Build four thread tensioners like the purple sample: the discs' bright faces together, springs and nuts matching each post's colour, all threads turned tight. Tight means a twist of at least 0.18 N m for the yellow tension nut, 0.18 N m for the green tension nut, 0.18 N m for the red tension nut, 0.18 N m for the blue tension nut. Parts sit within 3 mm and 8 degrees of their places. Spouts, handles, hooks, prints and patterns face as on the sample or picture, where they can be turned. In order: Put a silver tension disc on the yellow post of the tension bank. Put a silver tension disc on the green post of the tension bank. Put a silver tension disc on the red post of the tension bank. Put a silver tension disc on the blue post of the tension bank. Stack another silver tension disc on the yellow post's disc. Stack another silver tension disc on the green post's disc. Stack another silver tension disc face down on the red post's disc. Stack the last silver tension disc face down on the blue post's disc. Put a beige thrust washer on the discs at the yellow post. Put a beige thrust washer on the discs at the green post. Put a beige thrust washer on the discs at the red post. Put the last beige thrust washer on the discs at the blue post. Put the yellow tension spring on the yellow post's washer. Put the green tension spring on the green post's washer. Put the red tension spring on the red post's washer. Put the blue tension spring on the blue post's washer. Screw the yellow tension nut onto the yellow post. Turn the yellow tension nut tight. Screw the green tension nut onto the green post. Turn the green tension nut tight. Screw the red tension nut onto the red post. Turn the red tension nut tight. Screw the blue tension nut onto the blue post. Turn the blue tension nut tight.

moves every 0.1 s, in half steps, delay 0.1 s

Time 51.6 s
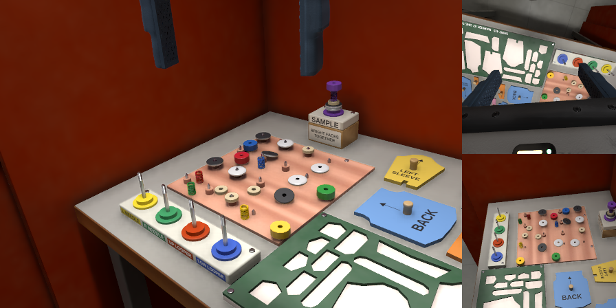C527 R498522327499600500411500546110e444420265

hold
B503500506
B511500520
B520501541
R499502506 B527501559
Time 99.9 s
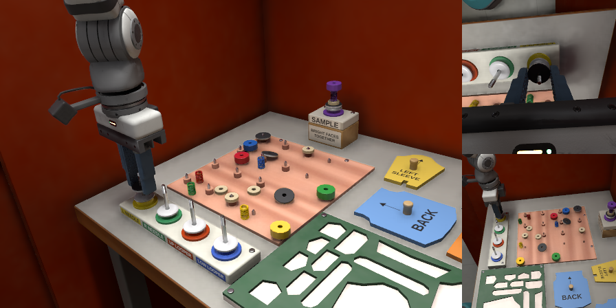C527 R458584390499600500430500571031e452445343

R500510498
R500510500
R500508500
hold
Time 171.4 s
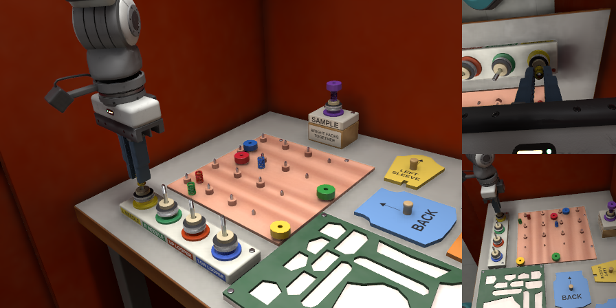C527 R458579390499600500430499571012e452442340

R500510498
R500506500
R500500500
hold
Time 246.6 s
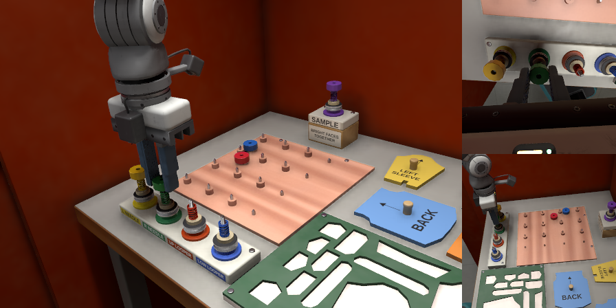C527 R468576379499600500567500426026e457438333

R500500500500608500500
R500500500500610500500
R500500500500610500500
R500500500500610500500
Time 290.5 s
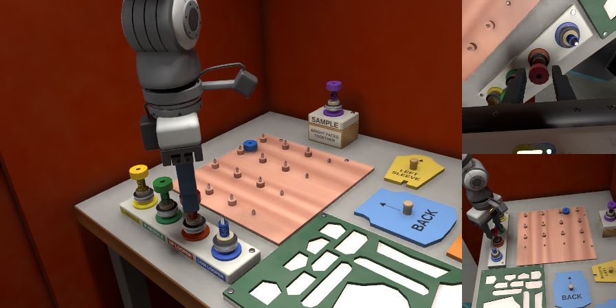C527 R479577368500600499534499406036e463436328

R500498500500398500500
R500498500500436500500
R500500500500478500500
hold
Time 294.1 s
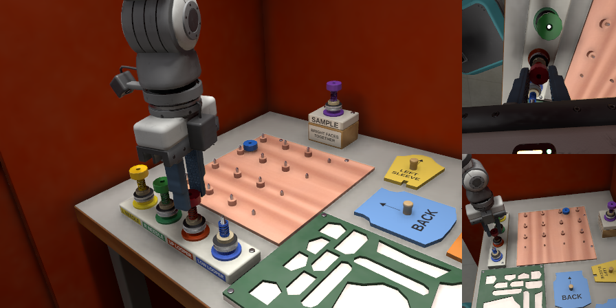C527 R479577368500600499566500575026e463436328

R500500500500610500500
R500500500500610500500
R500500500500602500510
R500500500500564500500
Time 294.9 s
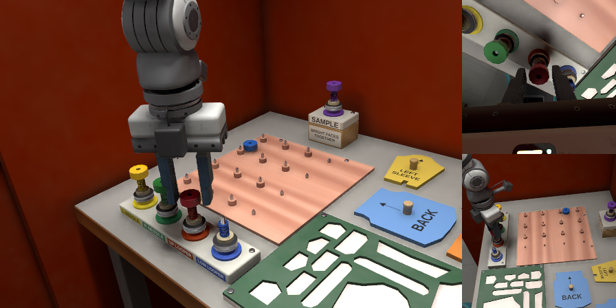C527 R479577368500600499599500484036e463436328

R500498500500452500500
R500498500500406500500
R500500500500392500500
R500500500500392500500
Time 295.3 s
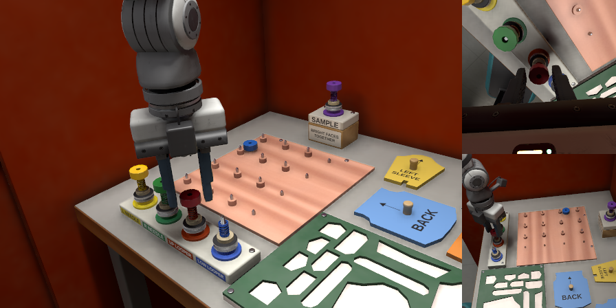C527 R479577368500600499593500538036e463436328

R500500500500390500500
R500500500500390500500
R500500500500390500500
R500500500500390500500
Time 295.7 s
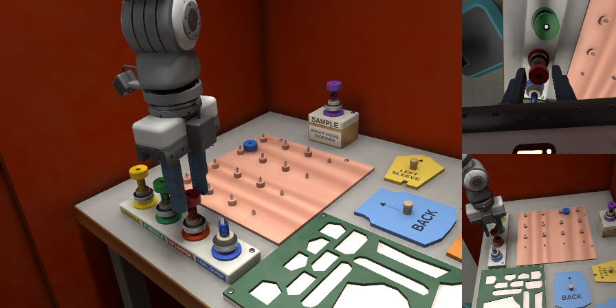C527 R479577368500600500535500594036e463436328

R500500498500390500500
R500498498500392500500
R500498500500392500500
R500500500500390500500
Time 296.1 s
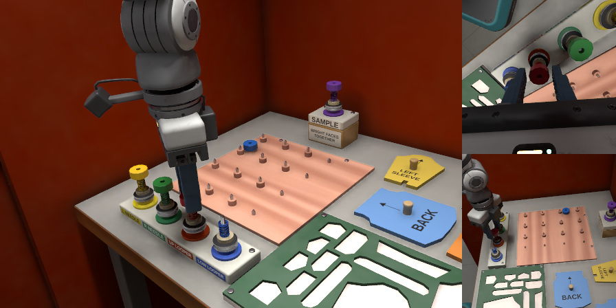C527 R479577368500600500454500589036e463435328

R500500500500390500500
R500500500500390500500
R500500500500390500500
R500500500500390498500
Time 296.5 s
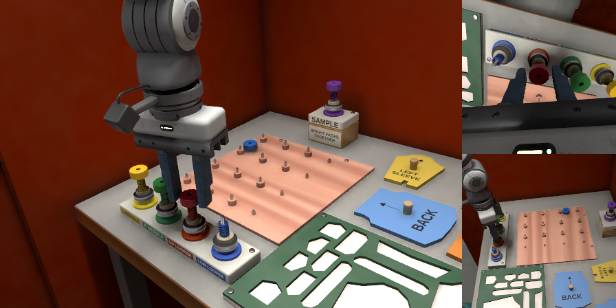C527 R479577368499600500403499526036e464436328

R500500500500390498500
R500498500500390500500
R500498500500392500500
R500500500500392500500
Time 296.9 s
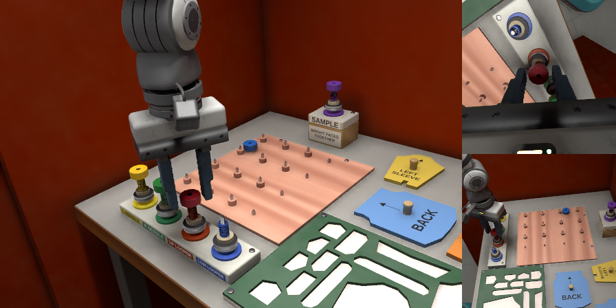C527 R479577368499600500415499447036e463435328

R500500500500390500500
R500500500500390500500
R500500500500390500500
R500500500500390500500
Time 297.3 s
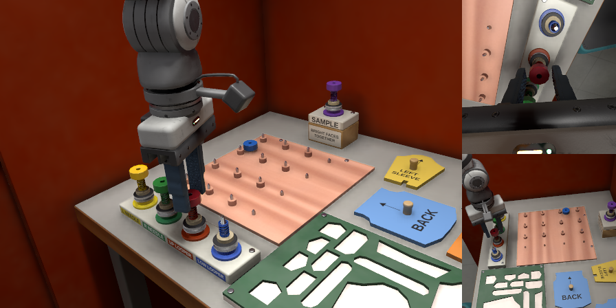C527 R479577368499600499483499402036e464436328

R500500500500390500500
R500500498500390500500
R500500498500390500500
R500498500500398500500
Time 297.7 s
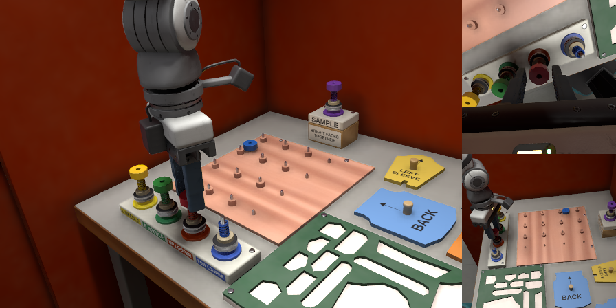C527 R479577368499600499561500421036e463436328

R500498500500438500500
R500500500500478500500
hold
R500500500500500500481
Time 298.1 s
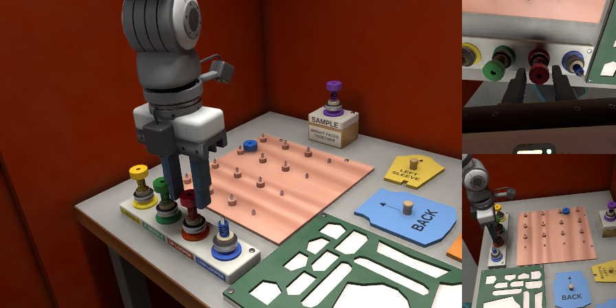C527 R479577368500600499581500442036e463436328

hold
hold
hold
R500500500500508500500
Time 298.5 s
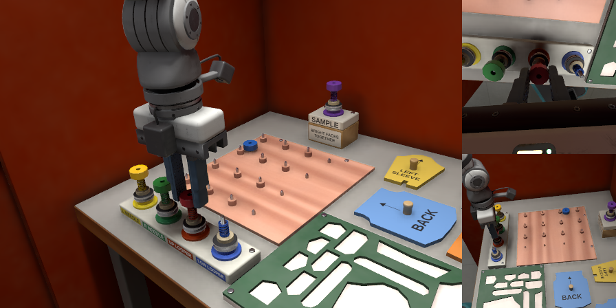C527 R479577368500600499581500441026e463436328

R500500500500548500500
R500500500500588500500
R500500500500606500500
R500500500500610500500
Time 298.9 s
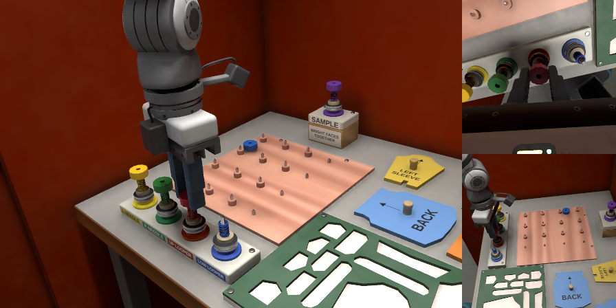C527 R479577368499600499538499408026e464436328

R500500500500610500500
R500500500500608500500
R500500500500608500500
R500500500500610500500
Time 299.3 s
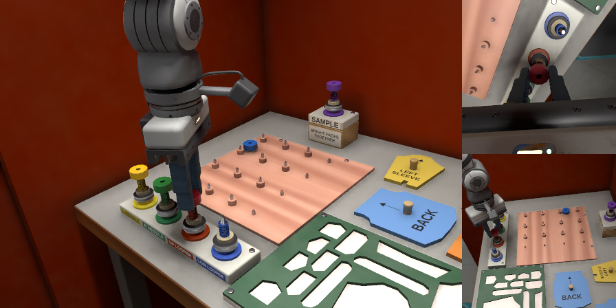C527 R479577368499600499458499409026e464436328

R500500500500610500500
R500500500500610500500
R500500500500610500500
R500500500500610500500
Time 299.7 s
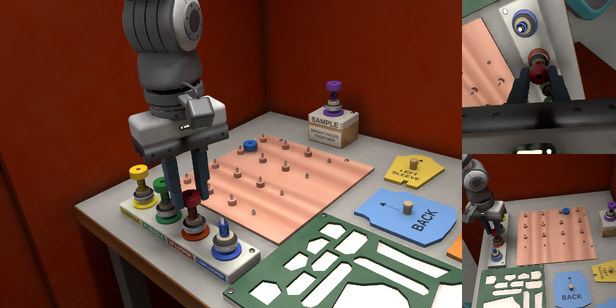C527 R479577368499600500405499470026e464436328

R500500500500610500500
R500500500500610500500
R500500500500610500500
R500500500500610500500
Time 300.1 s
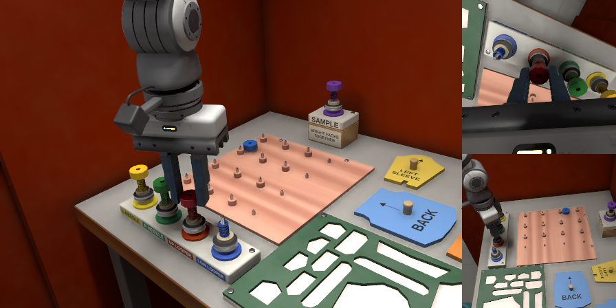C527 R479577368500600500414500550026e463436328

R500500500500610500500
R500500500500610500500
R500500500500610500500
R500500500500608500500
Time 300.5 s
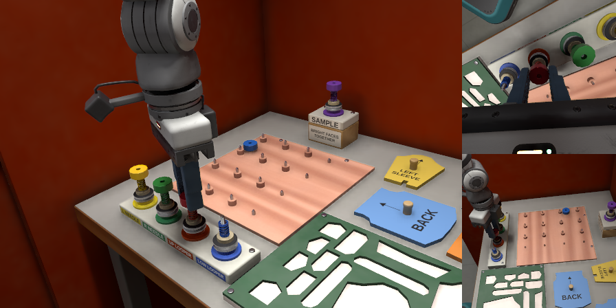C527 R479577368500600500479500598026e463436328

R500500500500608500500
R500500500500610500500
R500500500500610500500
R500500500500610500500
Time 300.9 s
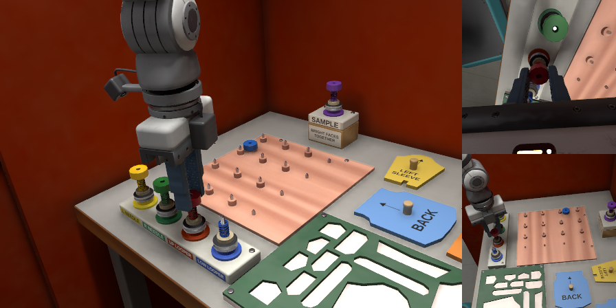C527 R479577368500600499558500582026e463436328

R500500500500610500500
R500500500500610500500
R500500500500610500500
R500500500500602500510
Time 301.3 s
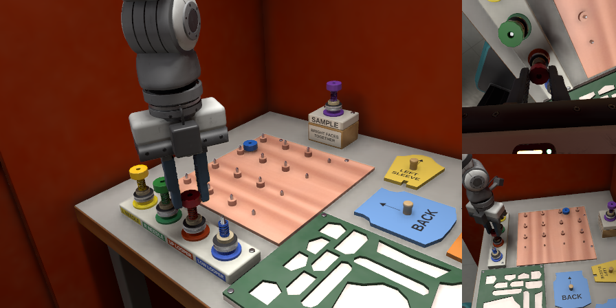C527 R479577368500600499599500512026e463436328

R500500500500564500500
hold
hold
R500500500500500500500
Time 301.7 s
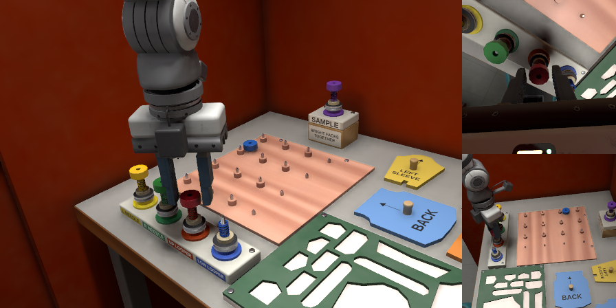C527 R479577368500600499599500484036e463436328

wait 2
R500498498500454500500
R500498498500408500500
R500500500500392500500
R500500500500390500500
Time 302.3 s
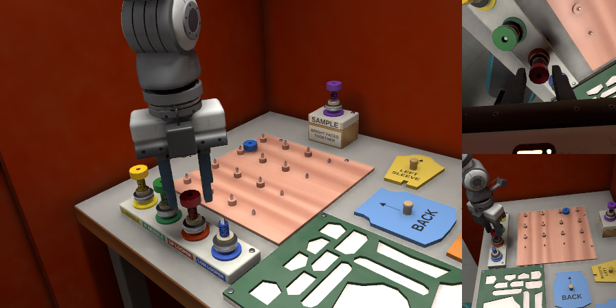C527 R479577368500600499593500537036e463436328

R500500500500390500500
R500500500500390500500
R500500500500390500500
R500500500500390500500
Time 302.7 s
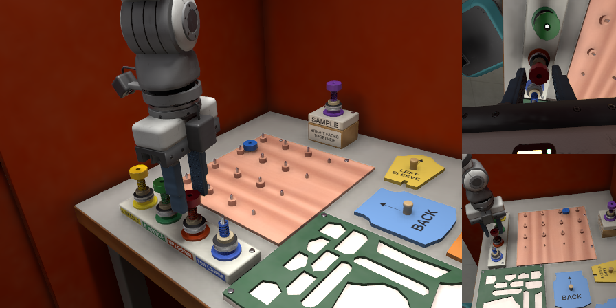C527 R479577368500600499535500594036e463436328

R500498500500390500500
R500498500498392500500
R500500500498392500500
R500500500500390500500
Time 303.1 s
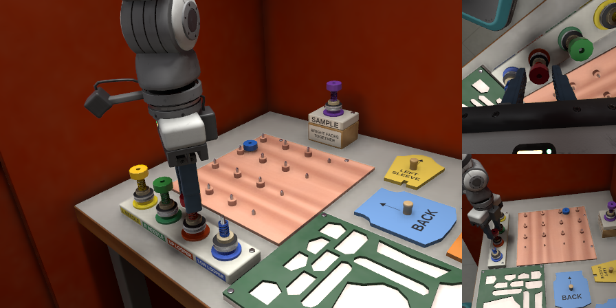C527 R479577368500600499454501589036e463436328

R500500500500390500500
R500500500500390500500
R500500500500390500500
R500500500500390500500
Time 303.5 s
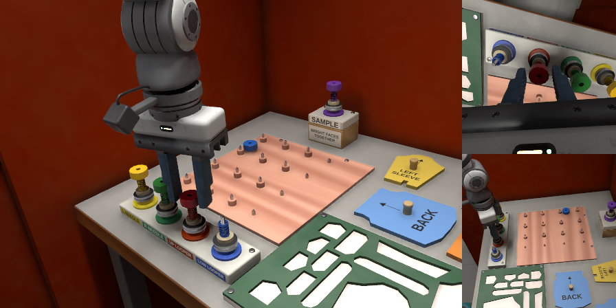C527 R479577368500600500403500526036e463436328

R500498500500390500500
R500500500500392500500
R500500500500392500500
R500500500500390500500
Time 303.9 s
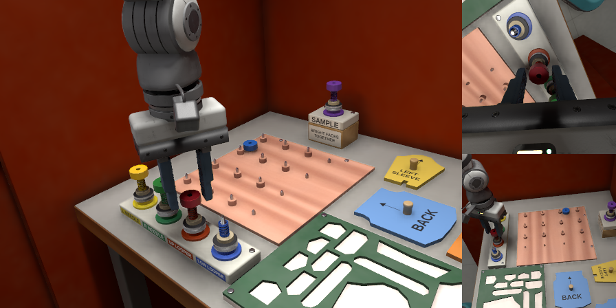C527 R479577368499600500415499447036e464436328

R500500500500390500500
R500500498500390500500
R500500498500390500500
R500498500500390500500
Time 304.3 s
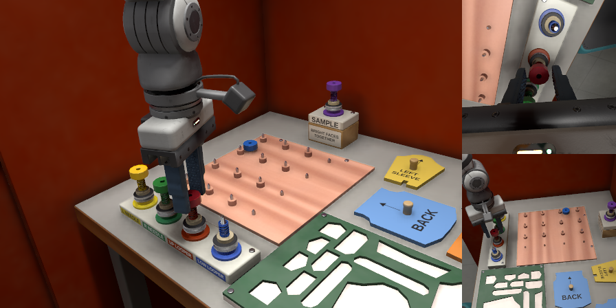C527 R479577368499600499483499402036e464436328

R500498500500390500500
R500500500500390500500
R500500500500390500500
R500500500500398500500
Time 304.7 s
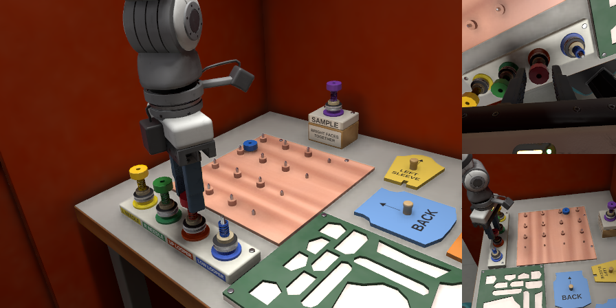C527 R479577368499600499561500421036e464436328

R500500500500438500500
R500500500500478500500
hold
R500500498500500500481
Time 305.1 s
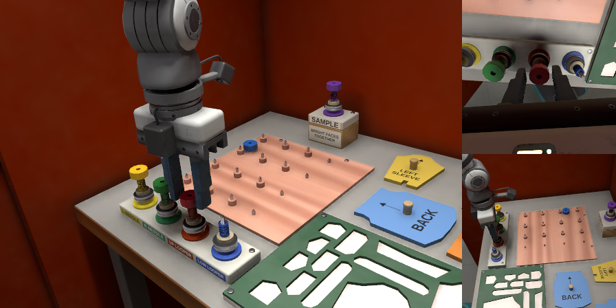C527 R479577368499600499581500442036e463436328

hold
hold
hold
hold
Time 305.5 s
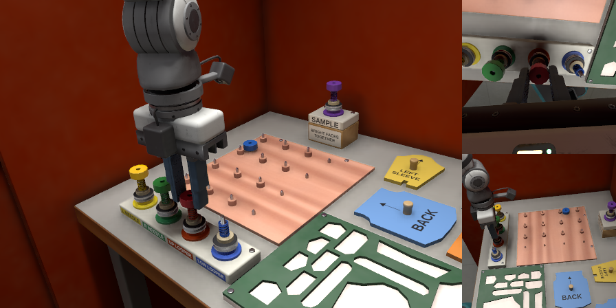C527 R479577368499600499581500441027e463436328

hold
R500500500502508500500
R500500500502546500500
R500500500500586500500
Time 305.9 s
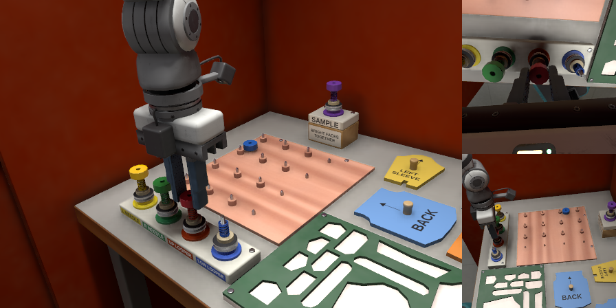C527 R479577368500600499571500430026e463436328

R500500500500604500500
R500500500500608500500
R500500500500608500500
R500500500500608500500
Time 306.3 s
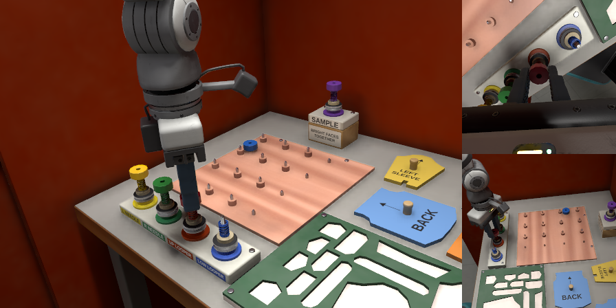C527 R479577368499600499500499400026e464436328

R500500500500608500500
R500500500500608500500
R500500500500608500500
R500500498500608500500
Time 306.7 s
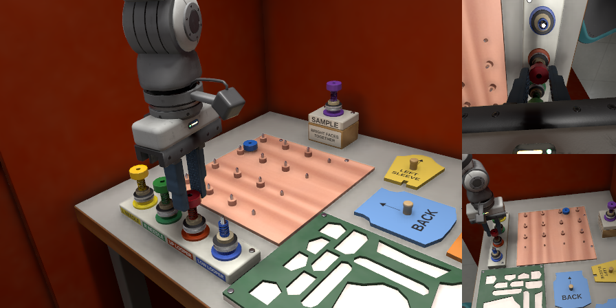C527 R479577368499600499427499432026e464436328

R500500498500608500500
R500500498500608500500
R500500498500608500500
R500500498500608500500
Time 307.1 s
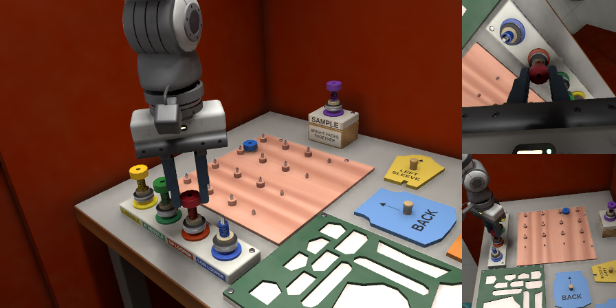C527 R479577368499600500400499507026e464436328

R500500498500608500500
R500500498500608500500
R500500498500608498500
R500500498498608498500
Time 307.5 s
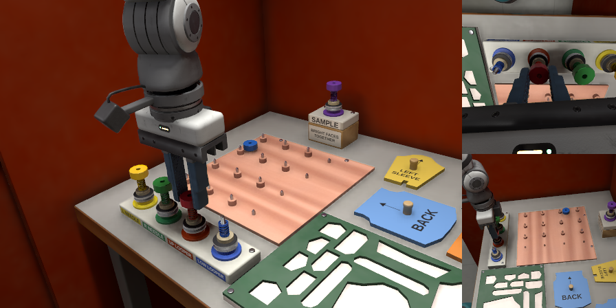C527 R479577368500600500437500578026e464436328

R498500498498608500500
R498500498500604500500
R498500498500586500500
R498500498500564500500
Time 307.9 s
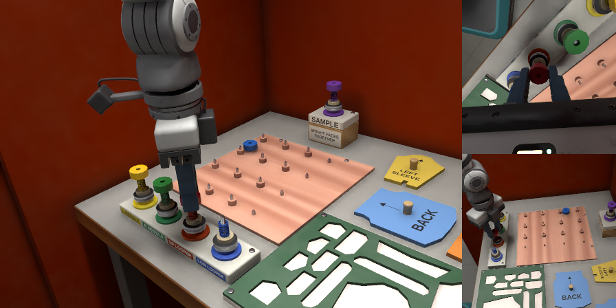C527 R480577368501600500506500600026e463436328

R498500500500546502500
R498500500500532502500
R498500500500518500500
R498500500500508500500
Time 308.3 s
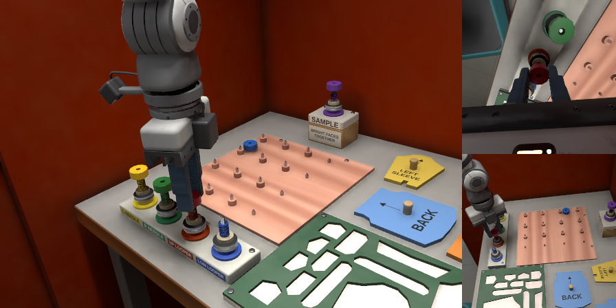C527 R479577368500600500530500595026e463436328

hold
hold
R498500500500502500511
hold
hold
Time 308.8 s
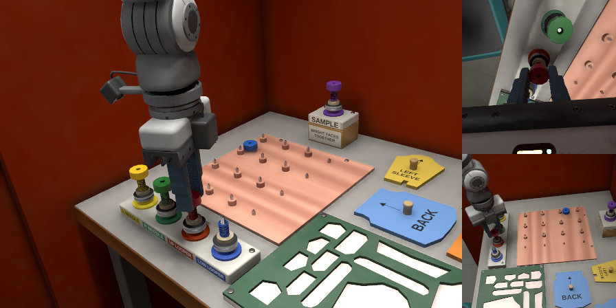C527 R479577368500600499531500595026e463436328

hold
hold
hold
R502492500
R502482502500498500500
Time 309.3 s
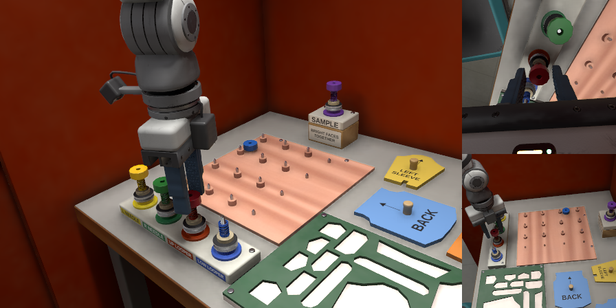C527 R479577368500600499532500595037e463435328

R506476519500496500500
R514474544500492500500
R521484567500488500500
R528500584500486500500
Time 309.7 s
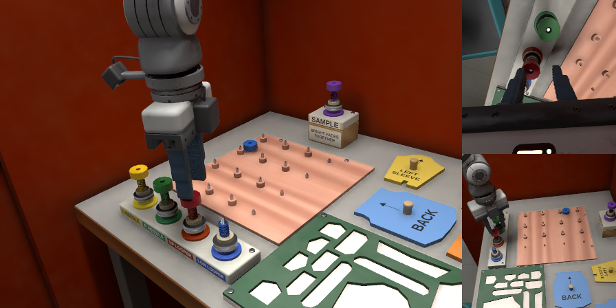C527 R481572375500600500527500596037e463436329

R531510594500484500500
R531512598500484502500
R531512596500484500500
R533514595502484500500
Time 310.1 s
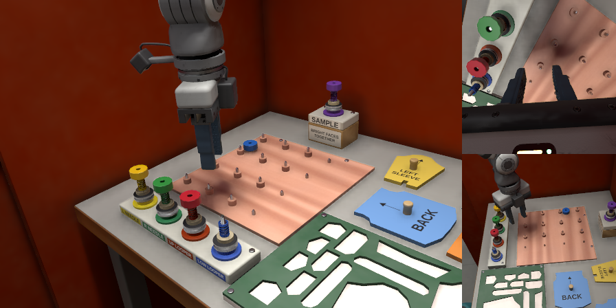C527 R488574395499600499516501599037e467446341

R531514596502484500500
R531512596502484500500
R531512594502484500500
R531514594500486500500
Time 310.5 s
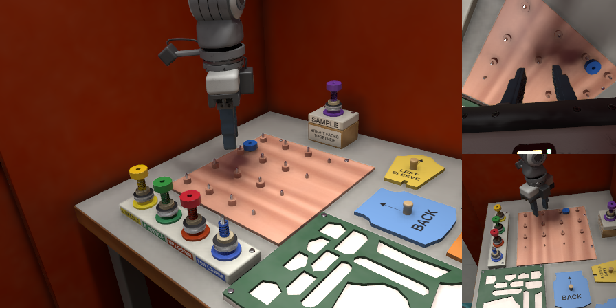C527 R495577416500600500503500600037e471459352

R529520588500486500500
R525528576502486500500
R518528553502490500500
R509526525502494500500
